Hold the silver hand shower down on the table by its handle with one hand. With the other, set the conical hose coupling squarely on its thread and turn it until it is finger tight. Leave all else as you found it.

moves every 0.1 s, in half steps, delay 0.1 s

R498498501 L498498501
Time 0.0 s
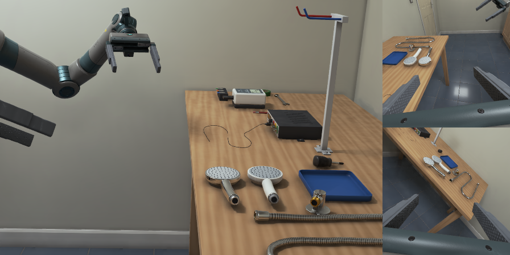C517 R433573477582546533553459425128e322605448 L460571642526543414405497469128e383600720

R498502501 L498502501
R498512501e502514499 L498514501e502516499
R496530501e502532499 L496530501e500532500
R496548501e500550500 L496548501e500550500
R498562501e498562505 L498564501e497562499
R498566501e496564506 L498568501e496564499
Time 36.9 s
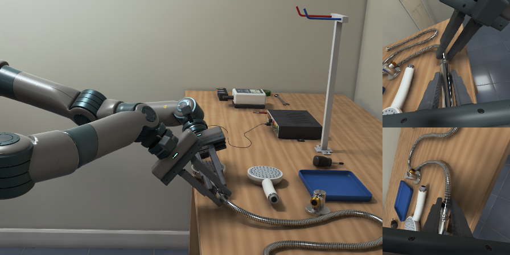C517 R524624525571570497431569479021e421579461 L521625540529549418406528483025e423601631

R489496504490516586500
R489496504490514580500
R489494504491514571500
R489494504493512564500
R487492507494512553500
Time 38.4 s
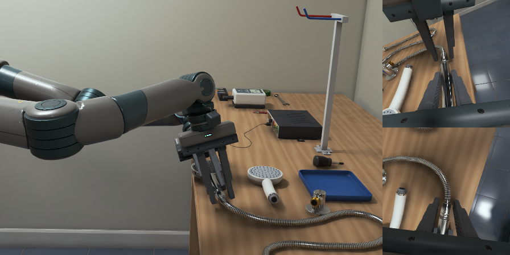C517 R523624524532594488406530483033e435570479 L520625540527550418405527485025e423599630

R501490508515482405500
R498488511514482414500
R496486512511486437500
R497488510506490462467
R500490506501498496500
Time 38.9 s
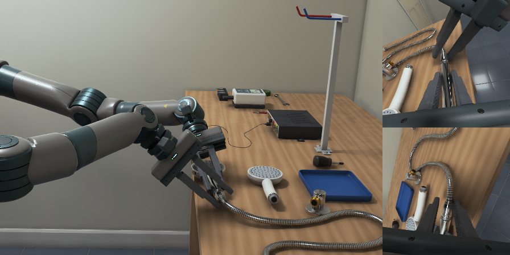C517 R524624525578562500439577480033e418582458 L520625540528551418405527485025e423599630

R502492506497504529500e532470529
R501494502492510560500e566450566
R498496501488514585500
R494498502487516594500
R491498503490514591500
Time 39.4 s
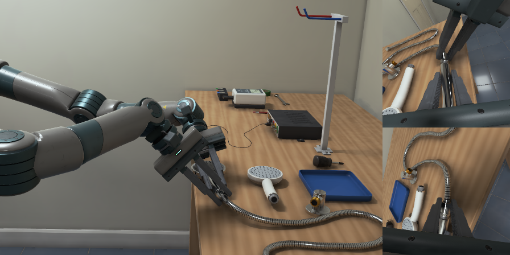C517 R524624525566575496426564479021e423578463 L521625540530549418406528483025e423601631

R489496504491514582500
R489496504491514575500
R489494504492512567500
R489494504492512560500
R487492505493508545500
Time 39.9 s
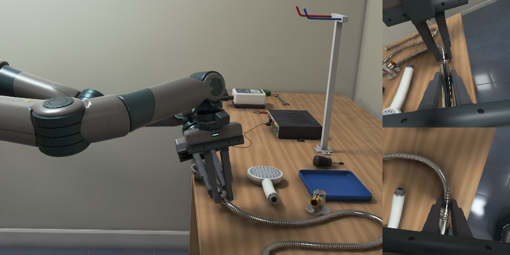C517 R523625524515598487402513484021e440569490 L521625540529550419405528483025e423600630

R487492505496506529512
R489492504499502504500
R492494503502498482500
R494496502504494463500
R498498501507492449500
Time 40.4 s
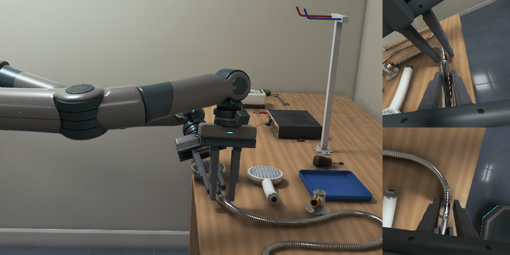C517 R522624525498599484401496487033e445567502 L520625540527550418405527485025e424599630

R499496503509490437500
R501494504511488430500
R504494505514486421500
R504494505515484410500
R503492508515484405500
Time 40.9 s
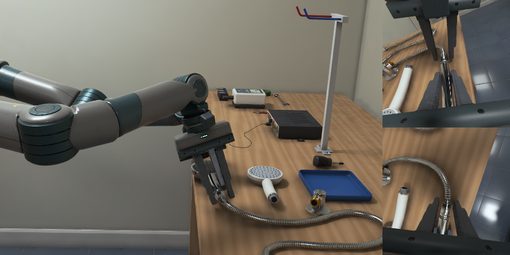C517 R523624524538592489408536482033e433572476 L520625540528550418405527485025e424599630

R499488509515484410500
R498486511512484428500
R498486511510488450500e452532454
R499490509504494482467e484506485
R500494506499500515500
